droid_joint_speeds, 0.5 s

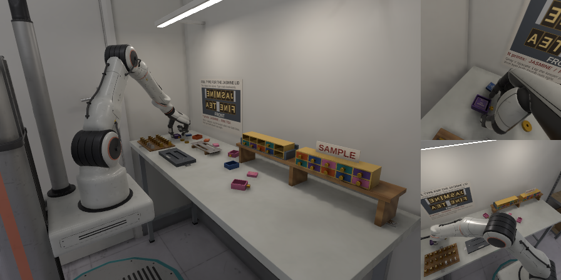R joints -46 33 91 -50 25 84, 602 534 29, 1 35 -94, 100 -1 1, 30, tips 21 30 176, 22 103 178, 9 61 105, -14 57 94, -30 55 84. Torso joints 339. Base. Camera -42 -792 405, 53 80 -28, 82 -57 -4

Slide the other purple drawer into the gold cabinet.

[0.00, 0.01, 0.00, -0.02, -0.01, 0.03, 0.95, 0.000, 0.020, -0.001, 0.000, -0.023, -0.004, 0.000, 0.000, 0.000, 0.000, 0.000, -0.004, 0.000, 0.000, 0.000, 0.000, 0.000, 0.000, 0.000]
